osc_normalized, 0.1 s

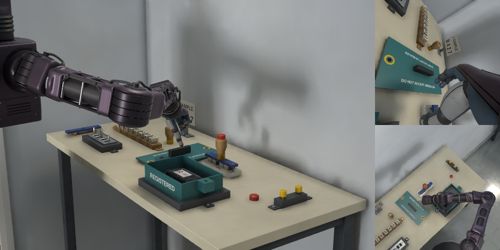R 471 -235 101, 31 -14 -94, 62 78 9, 61, tips 12 2 105, 20 76 106, 5 76 106, -9 34 55, -18 33 50. Base. Camera -501 -1494 585, 60 75 -27, 78 -62 -1

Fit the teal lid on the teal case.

[0.050, 0.065, -0.003, -0.006, 0.005, 0.111, -0.51, 0.000, 0.000, 0.000, 0.000, 0.000, 0.000, 0.000, 0.000, 0.000, 0.000, 0.000, 0.000, 0.000, 0.000, 0.000, 0.000, 0.000, 0.000]
